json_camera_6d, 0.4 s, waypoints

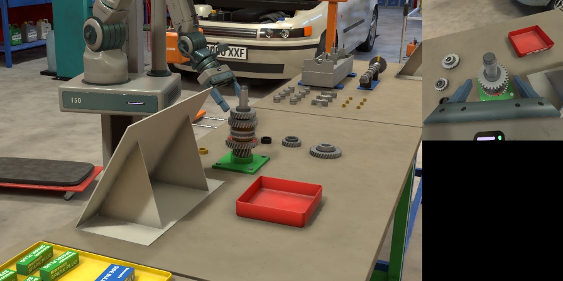R 70 -108 1786, 57 81 -16, -57 25 -78, 94. Base. Camera 1420, 1 -95 -30
{"arm": {"position": [0.070, -0.108, 1.786], "rotation": [0.588, -0.539, -0.603, -0.573, 0.248, -0.781], "gripper": 0.094}, "base": [0.000, 0.000, 0.000]}

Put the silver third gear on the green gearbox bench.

{"arm": {"position": [0.093, -0.091, 1.774], "rotation": [0.585, -0.538, -0.607, -0.579, 0.247, -0.777], "gripper": 0.094}, "base": [0.000, 0.000, 0.000]}
